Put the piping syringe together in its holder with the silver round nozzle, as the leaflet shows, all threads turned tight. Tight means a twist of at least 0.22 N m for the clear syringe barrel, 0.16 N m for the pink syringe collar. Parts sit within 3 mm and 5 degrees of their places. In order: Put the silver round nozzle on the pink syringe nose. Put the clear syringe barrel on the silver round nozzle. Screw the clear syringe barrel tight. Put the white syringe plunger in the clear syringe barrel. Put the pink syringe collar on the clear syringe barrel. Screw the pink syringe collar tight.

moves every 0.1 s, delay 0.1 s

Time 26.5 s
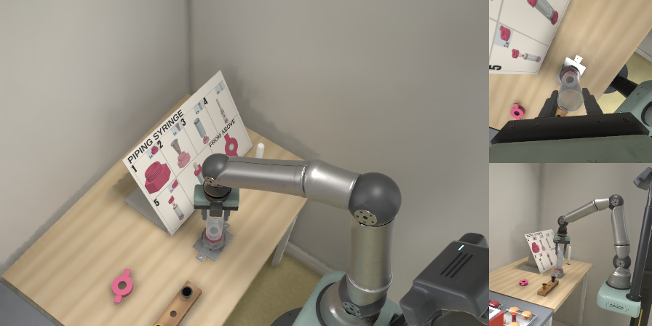C556 R506789392500600500598500480045e578691354

R500500501500550500500
R500500501500551500500
R500500500501550500500
R500500500501550500500
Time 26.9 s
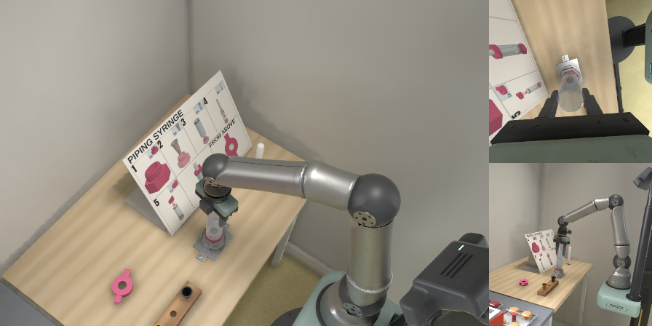C556 R506789392500600500555500417045e578691354

R500500501500550500500
R500500501500551500500
R500500500501551500500
R500500500501550500500
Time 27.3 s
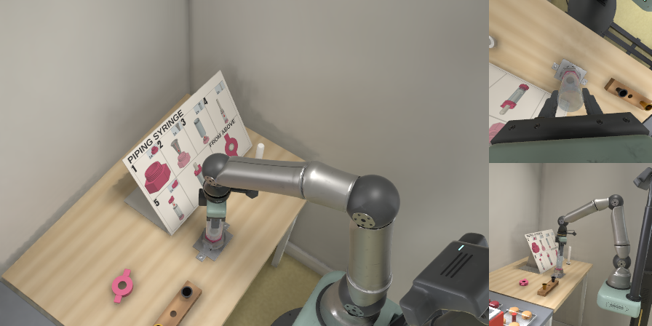C556 R506789392500600499491499400045e577691353

R500500501501550500500
R500500501500551500500
R501500501501550499500
R501500501501550499500
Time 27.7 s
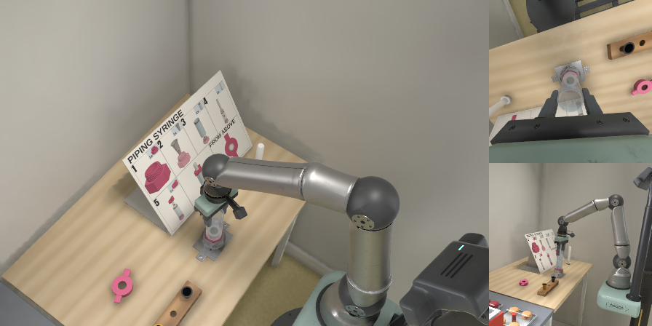C556 R506789392499600499423499436045e577691352

R501500501501550499500
R501500501501550499500
R501500500501550499500
R501500500500551499500
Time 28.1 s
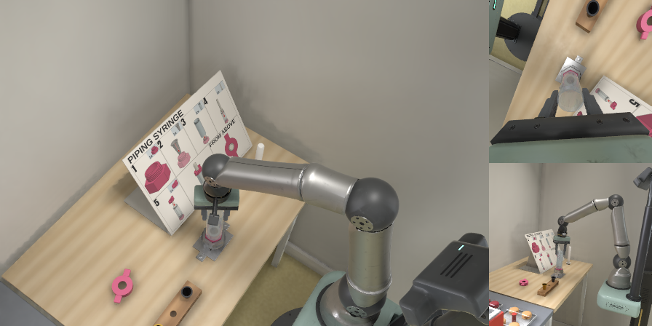C556 R506789392500600500401500517045e576691351

R501500500500551499500
R501500500500550499500
R501500500500550499500
R500500500500550499500
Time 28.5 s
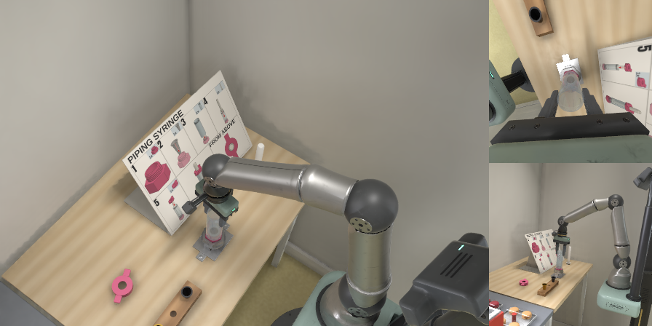C556 R506789392500600500442500582045e576691351

R500500500501550499500
R500500500501547500500
R501500501500529500500
R500500501500510500500
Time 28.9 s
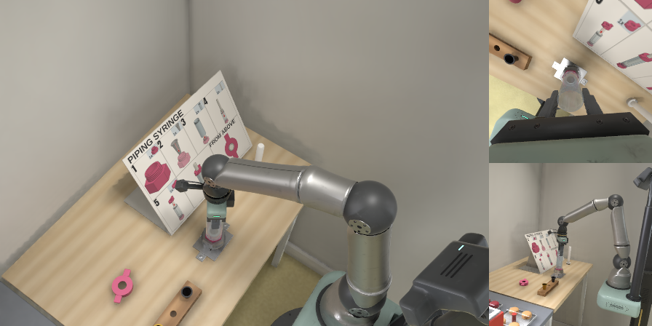C556 R506789392500600500509500600045e575691350

hold
hold
R500500500501500500513
hold
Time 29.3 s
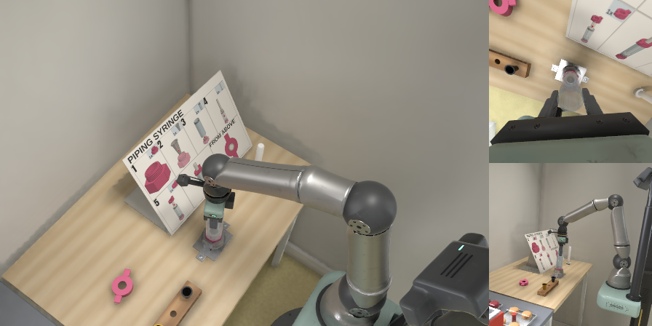C556 R506789392500600499513501599045e575691350

hold
hold
R500500500500496500500
R500500500500477500500
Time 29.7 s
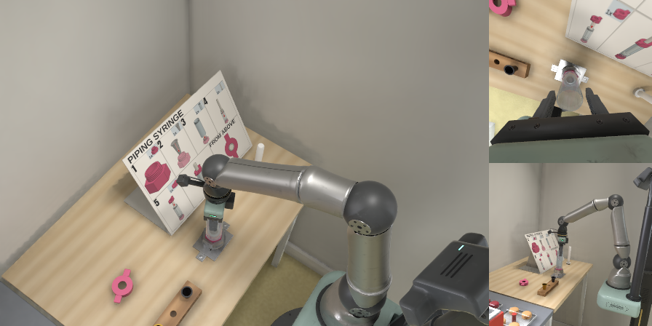C556 R506789392500600500513500599058e576691350

R500500500500457500500
R500500500500449500500
R500500500500447500500
R500500501500447500500
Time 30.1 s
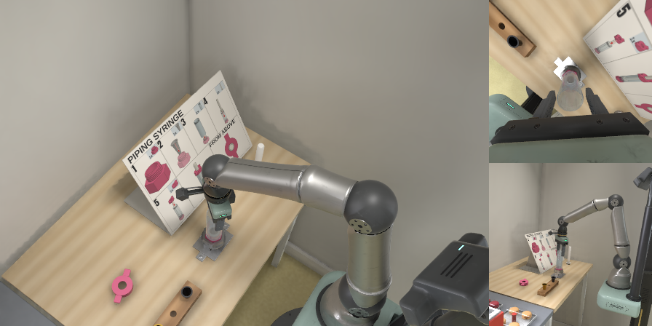C556 R506789392500600500450500587058e576691351

R500500500500447500500
R500500500500448500500
R501500500500448500500
R500500500500447500500
